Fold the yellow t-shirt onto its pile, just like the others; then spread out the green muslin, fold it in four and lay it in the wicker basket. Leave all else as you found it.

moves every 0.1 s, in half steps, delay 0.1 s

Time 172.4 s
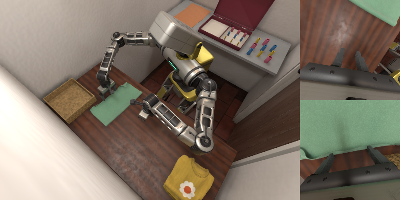C560 R435746403500600500436500423100e455677471 L500712345487599511550497587034e562667292

R479500519
R480496517
R484478513
R491458507e499474508
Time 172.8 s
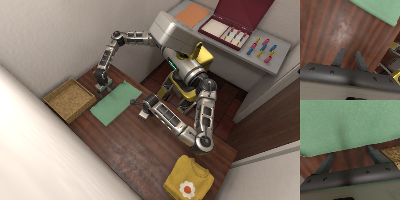C560 R430745407500600500436500423100e455677473 L500712345487599511550497587034e562667292

R494450504
R494452504
R497470503
hold
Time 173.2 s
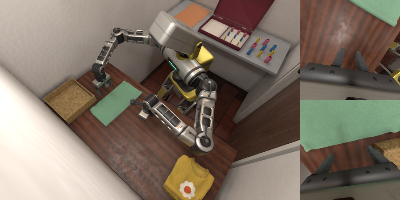C560 R429736408500600500436500423100e455672475 L500712345487599511550497587034e562667292

hold
hold
R507500494502500501491 L478514521505504504503
R511500489503500503481 L454528541507506509505
R513502486 L444534550506508511500
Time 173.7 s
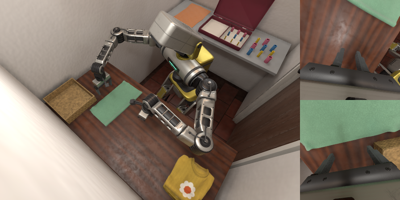C560 R429734408500600500436500423091e455671474 L499713346485598512551497586036e560667292

R514502487503500503491 L444534550506508511500
R514502487503500503500 L446534551506508511500
R514500487503500503491 L446534551506506511500
R514500488503500503500 L444534550506506511500
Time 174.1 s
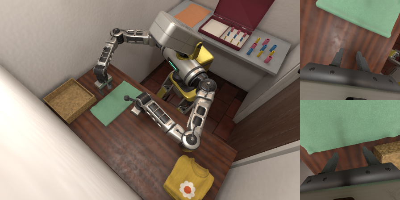C560 R432735405497600503436500423072e454671472 L486720357479596517556497583039e549673297

R514500487503500503490 L444534550506508511504
R514500487503500503500 L446534551505508513500
R514500487503500503491 L446534551505508513500e460522533
R513502486503500503500 L446532551506506511500e462520534
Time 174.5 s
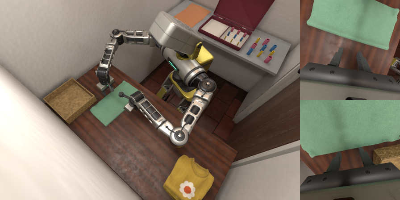C560 R435735402495600505436500423053e454671469 L476727367473594522560498580043e539679303

R513506486503500503500 L447534547506506511500
R513524490503500503500 L459546535505504509500
R509540493503498503500 L474554521504502506500
R506540496 L489546511
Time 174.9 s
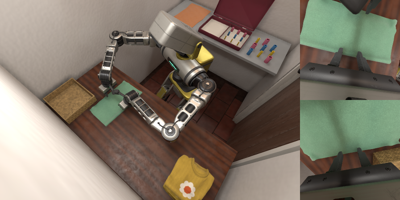C560 R438737399491599507436500423044e454672466 L464736378467590528564500577043e532684310

R501532498 L497530503
R500526500 L501524498
R500524500 L501522498
R500516500 L501514498
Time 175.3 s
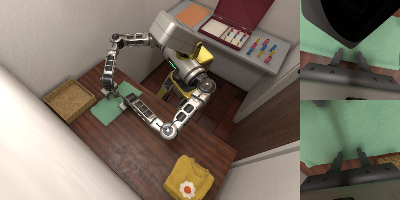C560 R439744399491599508436500423044e454675464 L462743379465589529564500577043e532689312

hold
hold
hold
hold
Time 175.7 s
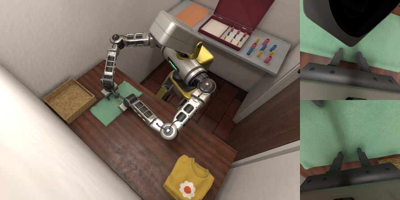C560 R439746399490599507436500423044e454676464 L462745379465589529564500577043e532689312

hold
R500502500500500500495 L500504500500500500496
hold
hold
R500504500500500500494 L500504500501500498494
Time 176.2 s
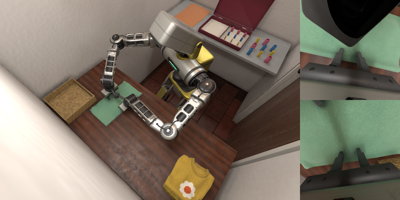C560 R439746399490599507436500423039e454676464 L462745379465589529564501577039e532689312

hold
hold
R500504500500500500496 L501504498498500499496
hold
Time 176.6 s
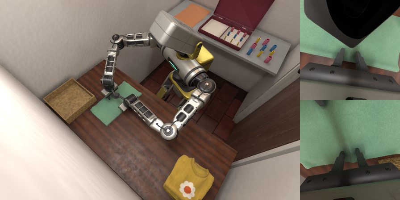C560 R439746399490599507436500423033e454676464 L462745379465589530564500577033e532689312

R500504500500500500497
hold
hold
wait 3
R500504500500500500503
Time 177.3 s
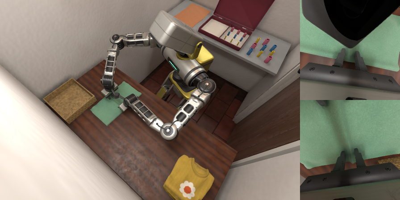C560 R439746399490599507436499423027e454676464 L462745379465589529564500576029e532689312

hold
hold
R499504502501500498497
hold
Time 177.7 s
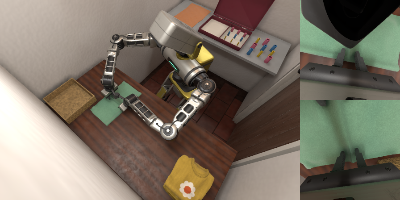C560 R439746398490599507436499423030e454676464 L462745379465589529564500576029e532689312

hold
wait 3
R502504501502500501503
hold
hold
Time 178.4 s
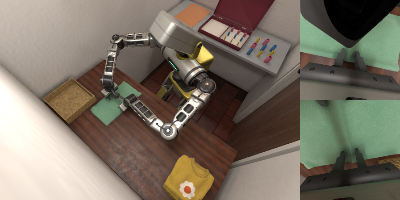C560 R439746398490599508436500423030e454676464 L462745379465589529564500576029e532689312

R499504502500500500497
hold
hold
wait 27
R500504500500500500497 L503504499500498500494
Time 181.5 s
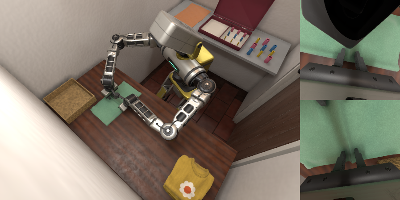C560 R439746399490599508436500423027e454676464 L462745379465589529564500576029e532689312

R500504500500500500506
hold
hold
R499504502500500500505 L500504500499500497495
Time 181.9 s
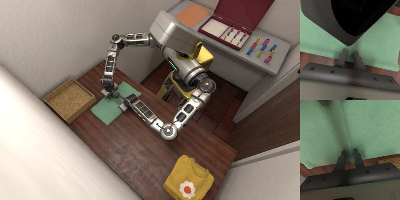C560 R439746398490599508436500423024e454676464 L462745379464589529564501577024e532690312

R499504502500500500504
hold
R500504500501500498506 L501504498500500500495
R499504502501500498505
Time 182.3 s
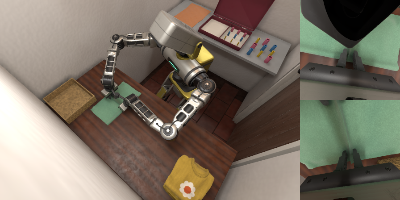C560 R439746398490599507436499423014e454676464 L462745379465589529564500577014e532689312

R499504502502500501490
hold
R499504502500500500510
R499504502500500500505 L501504498499500497496
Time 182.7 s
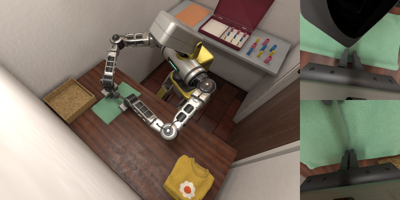C560 R439746398490599508436500423004e454676464 L462745379464589529564500577014e532690312

hold
L501504498500500500497
hold
L500504500498500499505
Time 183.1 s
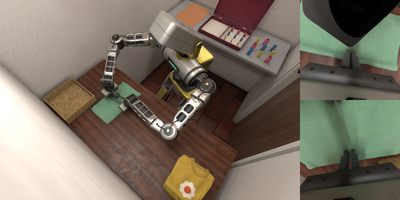C560 R439746398490599507436499423009e454676464 L462745379465589529564500577004e532689312

L500504500499500497500
hold
hold
R502504501501500498503
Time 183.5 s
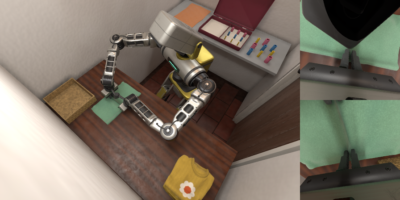C560 R439746398490599508436499423009e454676464 L462745379465589529564500577009e532689312

R502504501501500498497 L503504499500500500497
hold
L500504500500500500504
R499504502 L500504500499500497495
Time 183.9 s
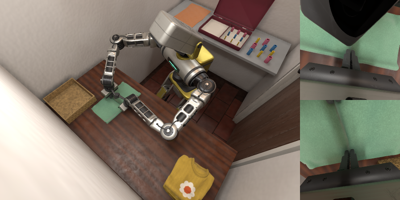C560 R439746398491599508436500423005e454676464 L462745379464589529564500577002e532690312

hold
hold
L501504498500500500500
hold
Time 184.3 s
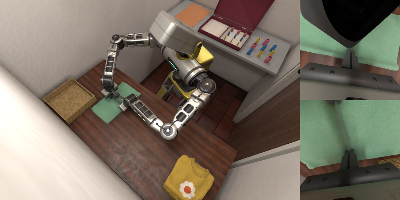C560 R439746398491599508436500423005e454676464 L462745379465589529564500577002e532689312

hold
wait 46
R499486502e498486499 L500486500
R499468502 L500468500
R500458500 L500458500
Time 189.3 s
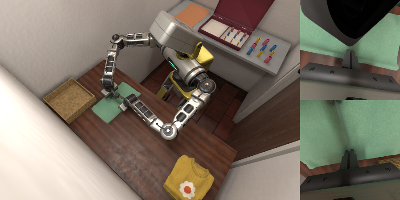C560 R439746399491599508436500423005e454675464 L462745379465589529564500577002e532689312

R501456498 L503458499
R500452500 L501452498
R500444500 L500446500
R500442500 L499442502
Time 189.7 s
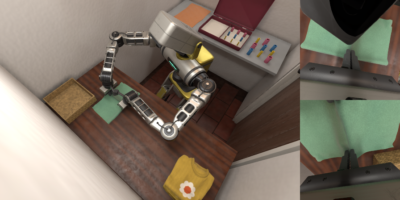C560 R439735399491599508436500423005e454671465 L462735379465589529564500577002e531684311

R499442502 L499442502
R500444500 L499442502
R500442500e501468498 L500444500
R500442500 L500444500
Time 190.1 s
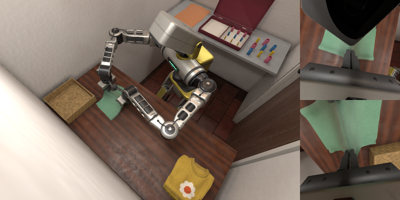C560 R439723399491599508436500423005e454666466 L462722379465589529564500577002e530678310

R500442500 L500442500
R500442500 L500442500e496462500
R502444496 L503446497
R515452485499502502500 L515452485499500502500
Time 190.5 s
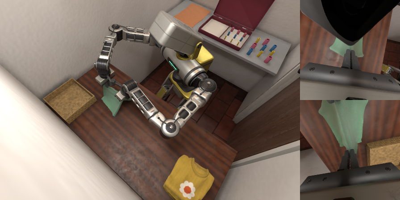C560 R439710399491599508436500423005e454659466 L462710379465589529564500577002e529671310

R531462474497502503500 L529462473497502503500
R539466469497502503500 L536466467495502502500
R537466468497502503500 L537466468497502503500
R537466468497502503500 L538466466497500503500
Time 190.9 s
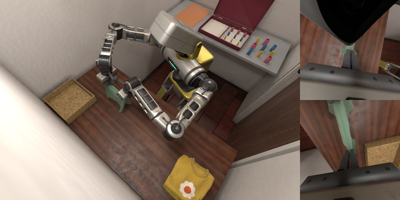C560 R443702395490599506436498424005e455655462 L466702375464589528564503576002e534666306

R537464468497502503500 L536466466495500502500
R537466468497502503500 L536466467495502502500
R534468471497502503500e508474475 L532468470497502503500
R523480482 L521480481
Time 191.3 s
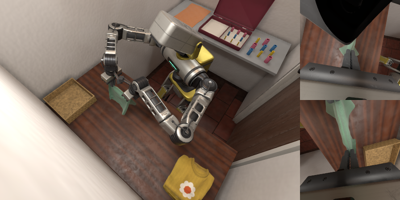C560 R453693387487599504434494425005e455651456 L475693367461589525565507576002e541663301

hold
L500500500
hold
hold
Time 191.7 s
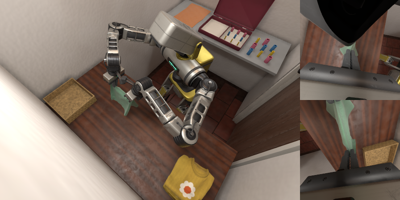C560 R455691385486599503434493425005e456649454 L478691365461589524565508576002e544662299

hold
hold
hold
hold
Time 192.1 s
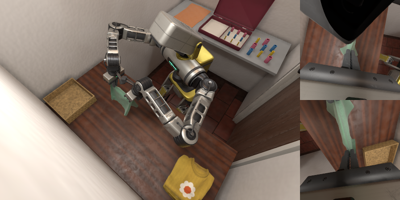C560 R455691385487599503434493425005e456649454 L478691365461589524565508576002e545662299

hold
R500500500499500502500
hold
hold
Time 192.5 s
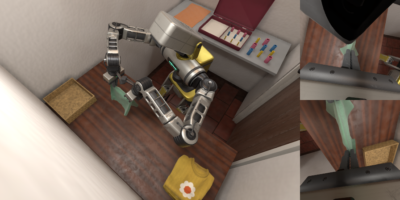C560 R455691385486599503434493425005e456649454 L478691365461589524565508576002e545662299

hold
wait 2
B500500501
B500500506
B500500516
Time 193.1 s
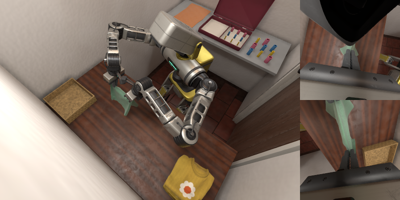C560 R455691385486599503434492425005e456649454 L478691365461589524565508576002e545662299

B500500529
R501500498 L501500498 B500500541
B500500551
R501500498 L501500498 B500500559
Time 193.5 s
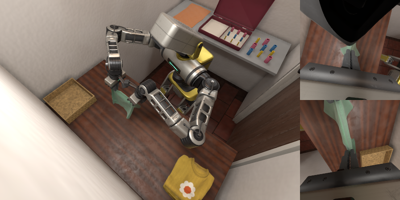C560 R458691378486599502439492421005e454649445 L482691360460589522560508579002e554662298

B500500566
B500500572
B500500576
R503500499 L503500499498498499500 B500500578
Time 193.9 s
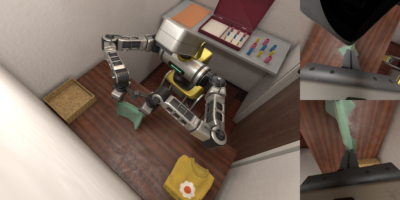C560 R469691356486599499457493410005e451649423 L496691343456589513542508590002e578662298

B500500577
L500500500 B500500574
L499500502500500500500 B500500570
B500500565
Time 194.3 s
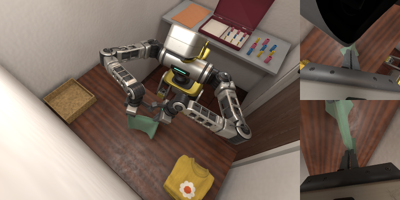C560 R486691335486599496479493403005e453649396 L516691329454589501519508598002e606662304

L500500500 B500500557
R497498501 B500500547
L498500499 B500500537
B500500526
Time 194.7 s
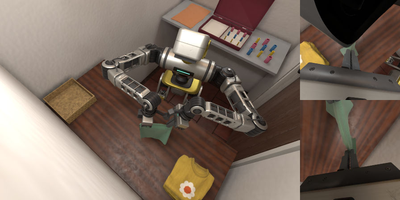C560 R502691323487599493496493400004e459649377 L532691321455589493502508600002e625662312

L497500501 B500500514
R497500501 B497500504
B489500499
B476500499
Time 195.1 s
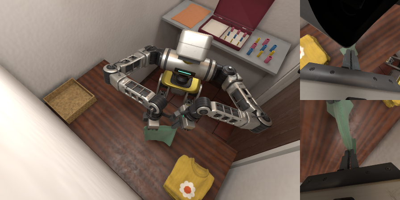C560 R507691320488599493501493400004e461649372 L537691320455589491497508600002e630662316

B464500499
B453500499
B445500499
B440500499
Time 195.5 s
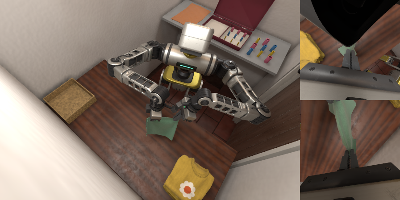C560 R511691333488599493501493400004e465649386 L541691334455589492498508600002e634662329

B437500499
B436500499
B437500499
B442500499
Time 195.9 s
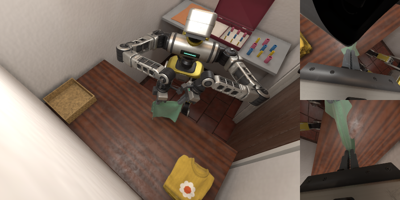C560 R519691356488599493500493400004e474649412 L549691356455589491498508600002e643662354

B449500499
B459500499
B469500499
B481500500
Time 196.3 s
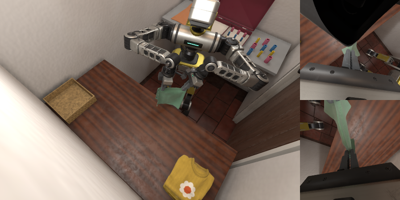C560 R527690381488599492500492400004e482649433 L558691381455589491498509600002e651662375

B493500499
B500500492
B501500481
L497500501 B500500468
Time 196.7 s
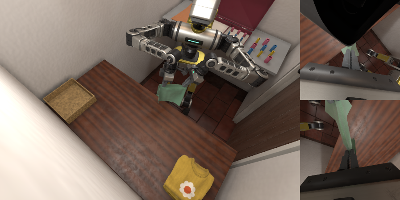C560 R528691386487599493499492400004e483649439 L558691385455589492499509600002e651662379

R498500504 L498498504500502500500 B499500455
B499500445
B500500436
B500500430
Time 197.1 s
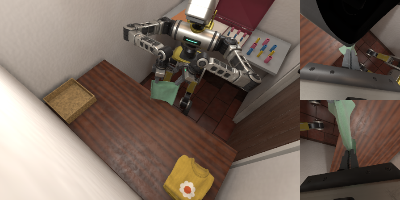C560 R516691394487599494487492401004e478649453 L546691390454589498512508599002e638662372

L497500501 B500500426
R499500502 B500500424
B500500424
B500500427
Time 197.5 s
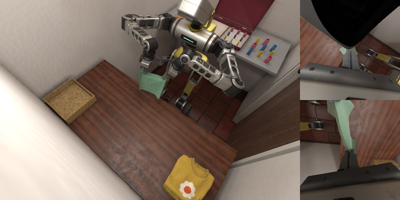C560 R500691410486599497468492405004e474649478 L529691400455589507531508595002e612662364

B500500432
B500500439
L501500498 B500500448
B500500459
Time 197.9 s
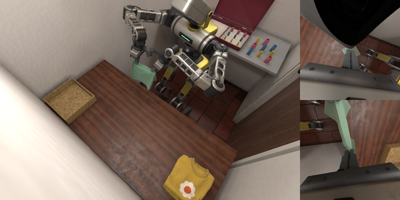C560 R487691431486599500449492414004e475649502 L512691415458589516550508586002e587662362

R501498498 B500500471
L503500499 B500500484
R502500496 L503500497
hold
